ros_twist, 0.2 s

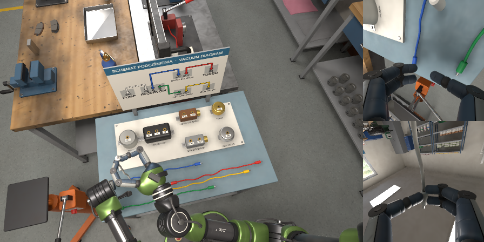R 457 209 473, 69 68 25, -72 69 10, 3, tips 0 -9 126, 12 11 131, -12 12 130. L 447 333 65, 44 8 -90, -90 0 -44, 23, tips 0 20 129, 12 -19 131, -12 -19 131. Base. Camera 255 85 1075, 39 -13 -91, -31 -95 0

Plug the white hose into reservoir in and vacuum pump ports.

right_twist: {linear: {x: 0.000, y: 0.000, z: 0.000}, angular: {x: 0.00, y: 0.00, z: 0.00}}
right_gripper: {position: 0.000}
right_thumb: {thumb_x: 0.000, thumb_y: 0.000, thumb_z: 0.000}
right_index: {index_x: 0.000, index_y: 0.000, index_z: 0.000}
right_middle: {middle_x: 0.000, middle_y: 0.000, middle_z: 0.000}
left_twist: {linear: {x: 0.000, y: 0.000, z: 0.000}, angular: {x: 0.00, y: 0.00, z: 0.00}}
left_gripper: {position: 0.023}
left_thumb: {thumb_x: 0.000, thumb_y: 0.000, thumb_z: 0.000}
left_index: {index_x: 0.000, index_y: 0.000, index_z: 0.000}
left_middle: {middle_x: 0.000, middle_y: 0.000, middle_z: 0.000}
cmd_vel: {linear: {x: 0.000, y: 0.000}, angular: {z: 0.00}}
